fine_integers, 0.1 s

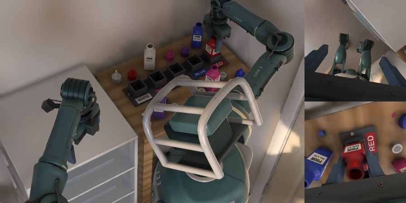R 237 -677 75, 0 0 -100, -85 52 0, 41. L 348 58 274, 0 0 -100, 0 -100 0, 110. Base. Camera -120 653 1336, 27 -59 -77, -89 -45 3
23661,-67666,7455,-15332,27419,-73,4125,34765,5790,27409,31414,-5,4,11000,0,0,0

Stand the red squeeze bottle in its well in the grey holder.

23654,-67666,7484,-15336,27423,-74,5625,34764,5794,27408,31415,-4,4,11000,-24,9,-1
